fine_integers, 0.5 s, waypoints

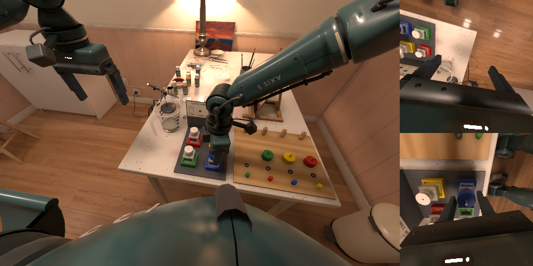R 392 7 84, 0 0 -100, -97 -23 0, 48. L 390 314 270, 0 0 -100, 0 100 0, 110. Base. Camera 107 13 492, 66 11 -74, 16 -99 0
39204,734,8395,24623,-19490,19,4791,38974,31401,27026,13,-31411,10,11000,0,0,0

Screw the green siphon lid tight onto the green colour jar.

39352,458,11047,27862,-14485,26,4787,38970,31398,27036,15,-31411,10,11000,-1,-16,0
